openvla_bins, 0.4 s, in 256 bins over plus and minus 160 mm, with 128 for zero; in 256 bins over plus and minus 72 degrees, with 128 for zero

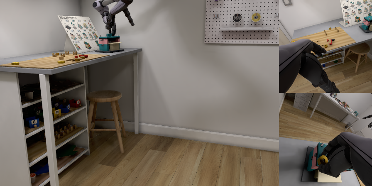R -217 -465 2134, 1 97 24, 57 19 -80, 22, tips 15 27 124, 22 65 126, 5 63 125, -11 40 66, -27 37 59. L -93 -360 1422, 17 78 60, 95 4 -32, 96, tips 15 12 123, 26 -105 124, 5 -106 125, -16 -106 122, -40 -102 103. Base. Camera 998, -1 -97 -24

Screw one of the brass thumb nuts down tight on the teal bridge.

129 129 128 130 204 147 15 128 131 127 128 125 127 128 126 127 128 128 125 128 128 125 128 128 128 128 128 128 255 128 128 128 128 128 128 128 128 128 128 128 128 128 128 128 128 128 128
